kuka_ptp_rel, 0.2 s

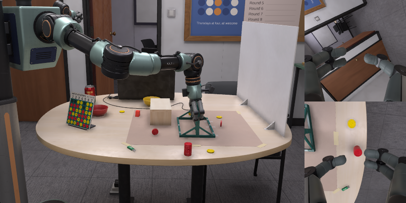R joints 0 72 81 68 -83 121, 424 -643 151, 6 -10 -99, -64 -77 3, 32, tips 0 -25 130, 12 24 130, -12 24 131. L joints 40 33 118 1 -100 -1, 603 461 488, 76 50 -42, -57 19 -80, 32, tips 0 25 130, 12 -24 131, -12 -24 131. Torso joints 698. Base. Camera -554 -1341 570, 69 67 -28, 70 -72 0

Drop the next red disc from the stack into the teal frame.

R: PTP_REL {A1 -1.71, A2 -1.75, A3 -3.10, A4 2.00, A5 0.44, A6 -2.28}
R: GRIP(31.8)
L: PTP_REL {A1 -0.04, A2 0.10, A3 0.01, A4 0.10, A5 0.03, A6 0.08}
